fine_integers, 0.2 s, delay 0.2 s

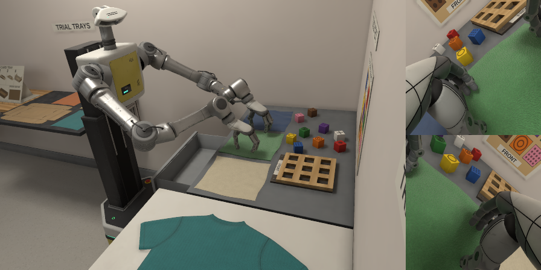R 756 -57 819, 1 0 -100, 100 5 1, 56, tips 13 15 134, 25 86 135, 6 86 135, -11 87 131. L 768 132 818, 1 0 -100, -99 16 -1, 56, tips 13 -15 134, 25 -87 135, 7 -87 135, -11 -87 131. Base. Camera 1136 -1184 1528, -41 78 -47, 91 41 -11
75640,-5694,81883,21521,22731,109,5550,1267,1474,13429,2471,8643,13523,637,8646,13534,-1124,8707,13134,76765,13191,81784,-20291,23870,-139,5583,1268,-1471,13413,2497,-8668,13541,654,-8679,13521,-1148,-8730,13106,0,0,0

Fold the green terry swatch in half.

75651,-5666,80877,21522,22690,163,5582,1230,1454,13425,2468,8661,13524,633,8651,13530,-1120,8687,13136,76797,13214,80741,-20287,23841,-164,5612,1294,-1442,13414,2494,-8688,13542,650,-8686,13517,-1144,-8749,13107,-5,-18,-1
